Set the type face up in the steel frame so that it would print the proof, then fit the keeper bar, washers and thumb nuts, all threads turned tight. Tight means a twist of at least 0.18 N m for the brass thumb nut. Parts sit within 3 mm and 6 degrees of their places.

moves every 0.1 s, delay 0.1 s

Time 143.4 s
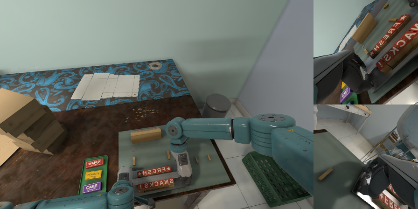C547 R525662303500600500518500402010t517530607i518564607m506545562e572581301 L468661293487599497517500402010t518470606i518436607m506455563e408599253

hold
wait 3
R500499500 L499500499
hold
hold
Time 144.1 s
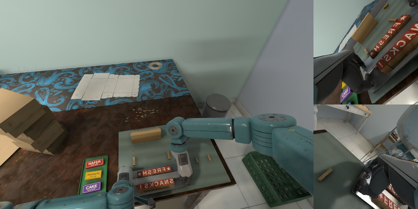C547 R524661303500600500518500402010t517530607i518564607m506545562e572581301 L468661293487599497517500402010t518470606i518436607m506455563e408599252

R501500500 L500501500
hold
R500500501 L499500501
R499500501
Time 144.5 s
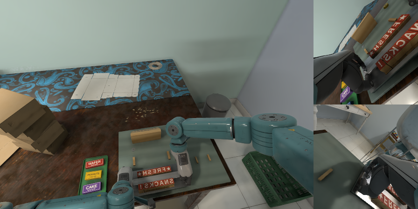C547 R524661303500600500518500402010t517530607i518564607m506545562e572581301 L468661293487599497517500402010t518470606i518436607m506455563e408600252

R499500500 L498500500
R499500499 L498500499
R500500498t503511494 L499500498
R501500498 L500500498
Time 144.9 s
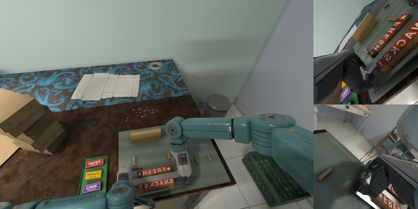C547 R524661303500600500518500402010t517530607i518564607m506545562e572581301 L467661293487599497517500402010t518470606i518436607m506455563e407599252

R502500499 L501500499
R502500500 L501500500
R502500501
R501500501 L500500500
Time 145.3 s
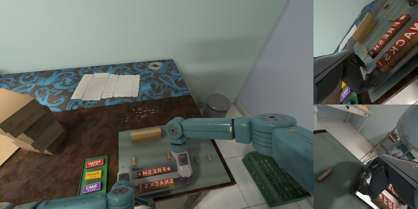C547 R525662303500600500518500402010t518530606i518564607m506545562e572581301 L468661293487599497517500402010t518470606i518436607m506455563e408600252

R500500500t502512495i501489495 L499500500
hold
L499500500
R500500500
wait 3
L500501500
R500500500 L500502500
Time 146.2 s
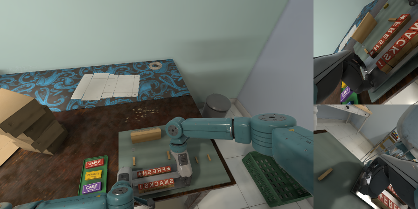C547 R524662303500600500518500402010t517530607i518564608m506545562e572581301 L467661293487599497517500402010t518470606i518436607m506455563e408600252

R500502500 L500502500
R500503500 L500502500
L500503500
R500502500
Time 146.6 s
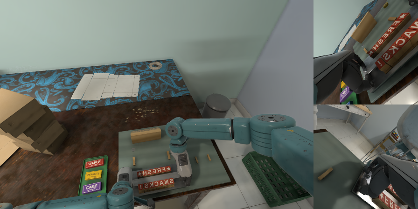C547 R524662303500600500518500402010t517530607i518564608m506545562e572582301 L467662293487599497517500402010t518470606i518436608m506455563e408600252

hold
hold
R500500500
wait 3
Rt502511496i502490496 Lt500491496i501508497
Rt501505498i501496498 Lt500496499i500504499
Rt500499500i500501500 Lt500501500i500499500
hold
Rt500498500i500502500 Lt500502500i500498500
Rt500497500i500503500 Lt500503501i500497500
Rt499496500i499504500 Lt500504500i500497500
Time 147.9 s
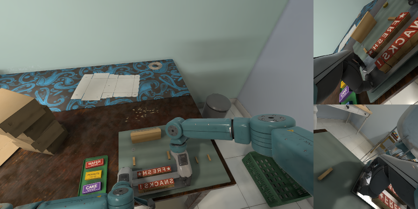C547 R524662303500600500518500402013t517528607i518566608m506545562e572582301 L467662293487599497517500402013t518472606i518433608m506455563e408600252

Rm500499503 Li500497500
Rm500499507
Rm500498507
Rm500499507 Li500499500
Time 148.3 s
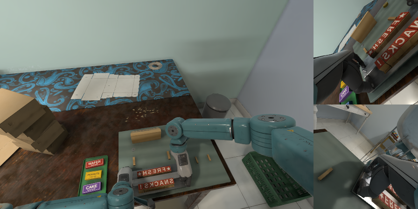C547 R524662303500600500518500402016t517525607i517569608m506543568e572582301 L467662293487599498517500402017t518475606i518431608m506455563e408600252

R500497500m500500505 L500494500
R501492501500501500500m500501504 L500487500
R506491508500509500500 L500482505501497500500i499500500m500501504
R512494515500520500500 L500481513501492499500t499500500i499501500m500502507
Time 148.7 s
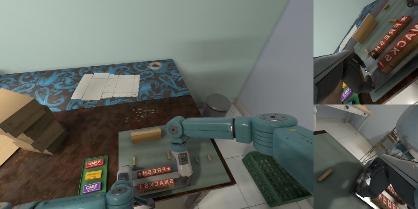C547 R525660304500600500513500401017t516525607i517569608m506543574e574580301 L467658294487599498519500402017t518475606i518430608m506456564e408599253

R517497522500530500500 L501485528501483497500m500502507
R520499526500535500500 L501492542501474496500m500500506e527501517
R521499528500537500500 L501499551502468496500m500499504e536501520
R521500528500538501500 L501503553503467496500m500499503e541500520
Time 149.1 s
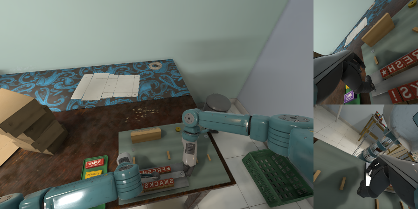C547 R533659315500600500466500406017t516525607i517569608m506544574e584579298 L468654309493600496551500414016t517475606i517431608m506457572e417600259

R521500528500538501500 L501507551504468496500e544498519
R522500528500538500500 L501512547504471497500m500500501e546494518
R522500528500538500500 L501516535503478498500e539493514
R522500528500537500500 L501518522503486499500e528493511
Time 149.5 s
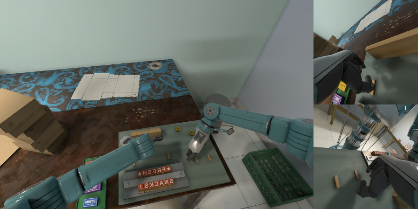C547 R542659327500600500421499439017t516525607i517569608m506544574e594578293 L468659328499600498581500442016t517475606i517431608m506457574e435598266

R521500528500537500500 L500516511502493499500e515494508
R521499528501537500500 L500511505501497500500e507495505
R521500528500538500500 L500505502
R521501528500538500500
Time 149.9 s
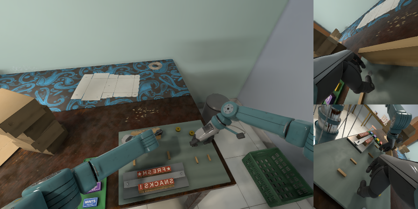C547 R551659339500600499401500490017t516525607i517569608m506544574e601577289 L469663332499600500585500448016t517475606i517431608m506457574e440595269

R521503527500537500500e512495492
R520505526501535499500
R516507521501529500500
R511509515500521500500
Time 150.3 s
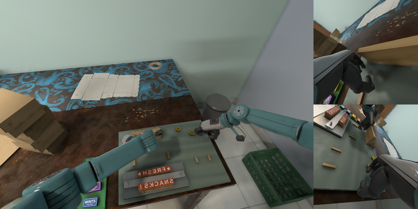C547 R559661349500600500408500539017t516525607i517569608m506544574e605576286 L469663331499600500585500447016t517475606i517431608m506457574e440596269

R507509508500512500500
R502507504
R500504501
hold
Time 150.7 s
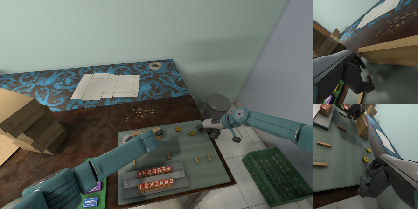C547 R561663352499600500413500549017t516525607i517569608m506544574e603577286 L469663331499600500585500447016t517475606i517431608m506457574e440596269

hold
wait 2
R501503500 L500504501500500499500
R501506500501501499500 L500507501e501498502
R500506500 L501506501e500496503
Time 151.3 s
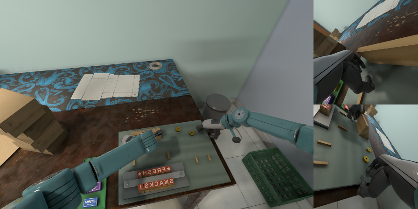C547 R561665352500600500413500549017t516525607i517569608m506544574e603578286 L469665332500600500585500447016t517475606i517431608m506457574e440595269

R499504500500500500500 L501504501e501495504
R500503500 Le500496503
L500502500
hold
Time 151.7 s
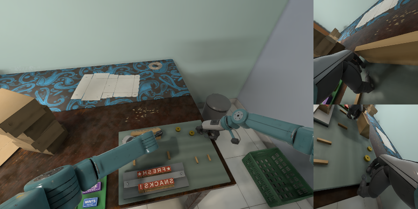C547 R561666352500600500413500549017t516525607i517569608m506544574e602579286 L469666332500600500585500447016t517475606i517431607m506457574e440594270

hold
Ri500499500 Li500499501
hold
Rt501505500i501495500 Lt501495500i501504501
Le498497503
R500501500i501495500 Li500504501
Ri500495500 Li500505500
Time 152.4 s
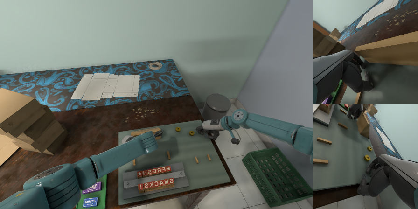C547 R561666352500600500413500549010t517529607i518565607m506544574e602579286 L469666332500600500585500447011t518471606i518434607m506457574e440593271

L501501499500500499500t500499500i500505500
Rt500502500i500495501 Lt500498500
Rt500503500i500495501 Lt500498500i501505500
Rt500503500 Lt500497500
